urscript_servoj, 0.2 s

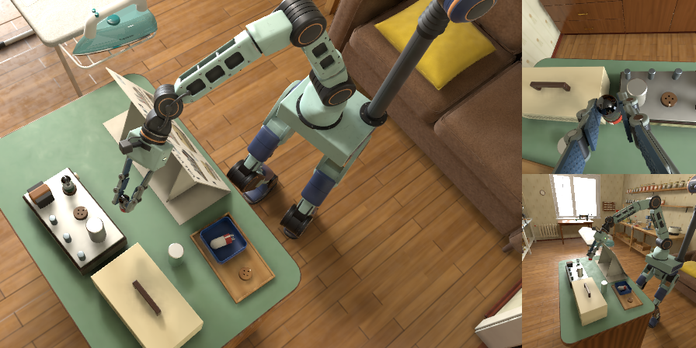R joints 28 25 6 94 -142 -31 -61, 675 -169 259, 65 11 -75, 16 -99 -1, 26. Torso joints 301. Camera 986 271 1511, -43 -17 -89, -63 76 16
servoj([0.4888, 0.4324, 0.1061, 1.6452, -2.4725, -0.5364, -1.0569])
rq_move(206)
set_torso([0.301])

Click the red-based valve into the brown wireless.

servoj([0.5421, 0.5499, 0.1009, 1.5099, -2.4520, -0.5803, -1.1200])
rq_move(227)
